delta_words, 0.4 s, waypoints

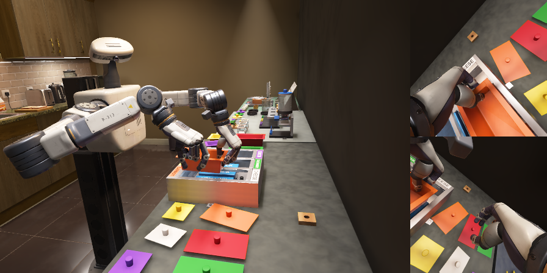R -56 289 721, 0 100 0, 97 0 -25, 30, tips 15 24 124, 24 69 125, 6 69 125, -10 40 66, -21 39 60. L 41 357 899, -35 93 12, -85 -37 37, 0, tips 15 -38 124, 19 -52 126, 4 -50 125, -13 -47 122, -27 -49 109. Base. Camera 1282, -2 27 96, 100 6 0

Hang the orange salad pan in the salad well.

R right 0t500500500i500500500r500500500l500500500 L left 1 down 37 tipnear 1 tipright 1 open 1t501478491i500515494m500504498r501502499l500500500 B500500500
